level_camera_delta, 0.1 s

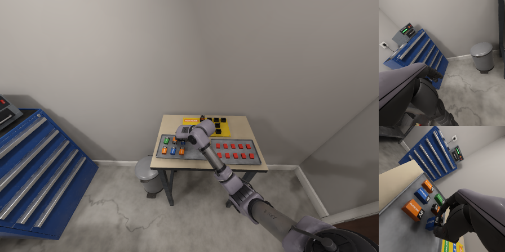R -38 605 497, -3 92 40, -98 -10 17, 12, tips 15 27 124, 22 64 125, 5 43 72, -11 40 64, -27 38 58. L -394 663 -89, 0 100 0, 66 0 -75, 96, tips 15 12 123, 26 -105 124, 5 -106 125, -16 -106 122, -40 -102 103. Base. Head -41 45. Camera 655, 0 70 71, 100 0 0

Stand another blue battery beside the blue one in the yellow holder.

R500501500499500500498t501501499i500499500m500500501r500500501l500500500 L500500499 B500500500
